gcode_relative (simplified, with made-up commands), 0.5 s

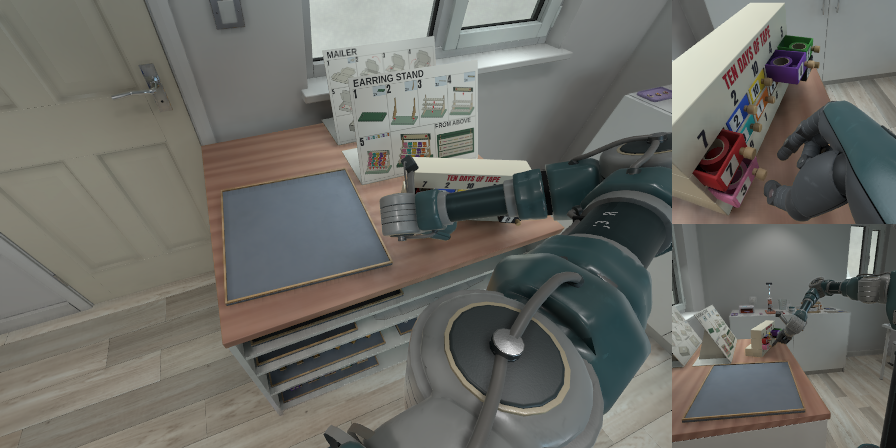R 250 -595 896, 39 -52 -76, -80 -60 0, 13, tips 15 27 124, 15 67 126, 6 44 74, -10 40 66, -21 39 60. Base. Head -50 48. Camera 102 -67 1421, 43 -51 -74, -77 -64 0

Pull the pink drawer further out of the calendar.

G91 G1 X3.0 Y-2.6 Z-2.5 A0.0 B0.0 C0.0 S12.6
